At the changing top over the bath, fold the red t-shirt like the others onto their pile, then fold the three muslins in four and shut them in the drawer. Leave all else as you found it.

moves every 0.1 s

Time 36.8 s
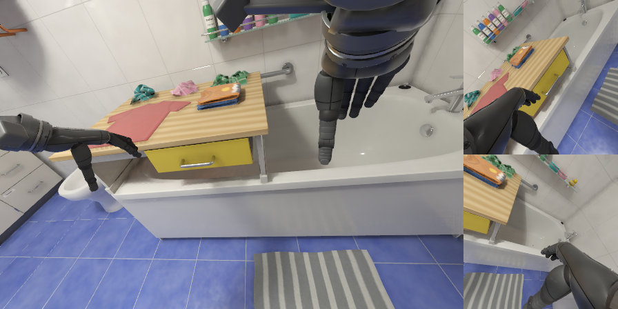C538 R530539303500600500549500587096t515488623i521606624m504606625r487607622l472604602e582508236 L417555322500600500452500413096t515512623i521394624m504394625r487393622l472396602e367559260 E531518

R500499499 L500498499
R500496498 L500496498
R500491497e498500503 L500492498501500500500e500497502
R500485497501500500500e498498503 L500486497e500492501
R499479497e496493501 L500480497e499484499
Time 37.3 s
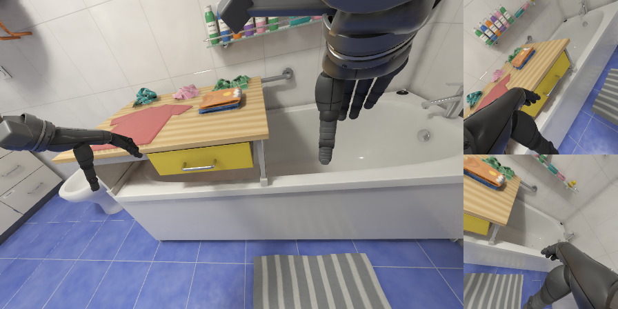C537 R531540305500600500549500587096t515488623i521606624m504606625r487607622l472604602e583512238 L418555324500600501451501413096t515512623i521394624m504394625r487393622l472396602e368563263 E531518

R499476496501500499500e494489500 L500476497e499479500
R500473497e493487499 L500473498500500500500e499476500
R500471499e492483498 L500470499e498472499
R501475499e493482496 L500474499e497472496
R500477499e494482495 L500476499e497473495
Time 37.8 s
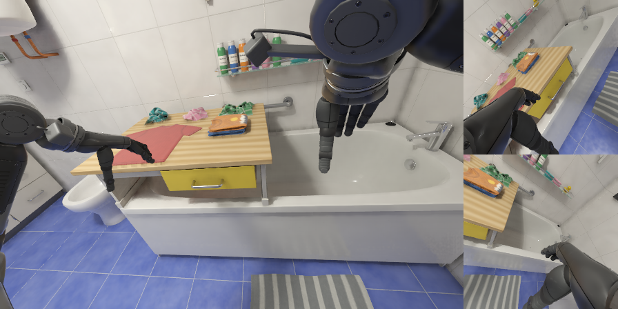C533 R538545314501600501551499586096t515488623i521606624m504606625r487607622l472604602e585522246 L425560336501600501450501414096t515512623i521394624m504394625r487393622l472396602e374568275 E531518

R500475499e493481495 L501475499501500500500e496472494
R500477499e493482495 L501476499e496473494
R501479499e494483496 L501479499e497475495
R501478499e494482496 L501477499e497474496
R501479499e494483496 L501478499e497475496
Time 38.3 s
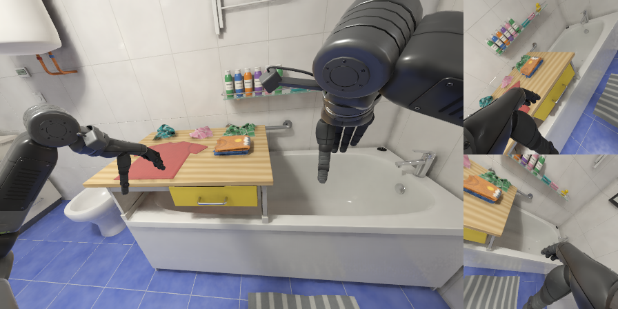C529 R544549322501600501551499586096t515488623i521606624m504606625r487607622l472604602e588529251 L431565345501600501449502414096t515512623i521394624m504394625r487393622l472396602e378570283 E531518

R501482499e495485497 L500481498e497478495
R501480499e494485497 L500480499e498477496
R500475499e493481496 L500475499e498472496
R500475498e493481496 L501475499500500500500e497471496
R501478499e493483497 L501477499e498473497
